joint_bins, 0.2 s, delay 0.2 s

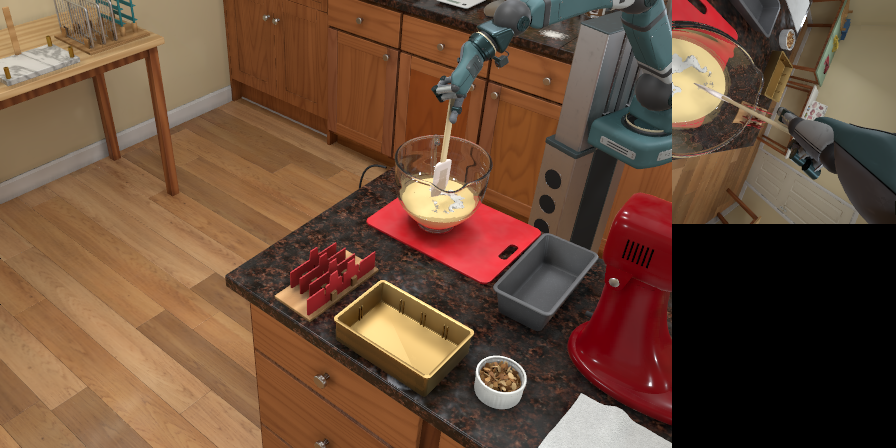R joints 96 28 69 29 -80, -46 -719 1251, -65 -53 -55, 72 -65 -23, 0, tips 66 95 79, 23 45 58, 5 45 54. Torso joints 642. Base. Camera 968 -1634 1915, -66 45 -60, 55 83 1

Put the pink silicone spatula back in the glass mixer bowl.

132 131 128 121 117 0 128 128 128 128 127 129 128 126 129 128 128 128 128
